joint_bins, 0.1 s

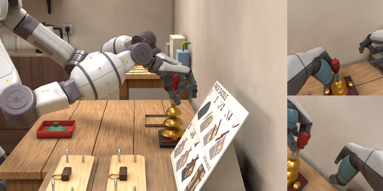R joints 50 39 -14 100 33 -58 13, 843 -354 226, 34 4 -94, 93 10 34, 28, tips 21 25 153, 22 92 155, 8 54 93. L joints 72 7 -47 84 26 -71 55, 831 -183 217, -2 -40 -91, -100 6 -1, 0, tips 22 -44 152, 24 -74 154, 9 -56 78. Torso joints 466. Base. Camera 492 -1942 590, 12 97 -22, 99 -12 0

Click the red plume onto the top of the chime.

128 128 128 128 128 128 128 60 128 128 128 128 128 128 128 128 128 128 128 128 128 128 128 128 0 128 128 128 128 128 128 128 128 128 128 128 128 128
